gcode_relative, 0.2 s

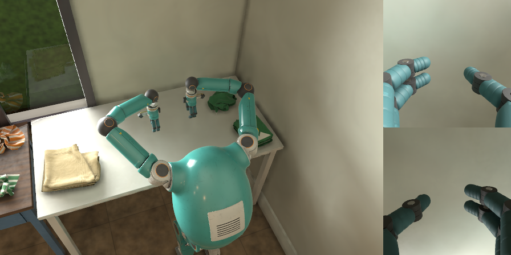R 492 -89 201, 4 0 -100, -100 0 -4, 42, tips 0 -30 146, 12 29 146, -12 29 147. L 467 143 194, 0 1 -100, 100 1 0, 42, tips 0 30 146, 12 -29 147, -12 -29 147. Base. Camera -726 443 1608, 59 -27 -76, -37 -93 4

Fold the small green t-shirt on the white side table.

T1 G91 G1 X12.0 Y-20.6 Z0.4 A-0.1 B-0.8 C0.0 S42.3
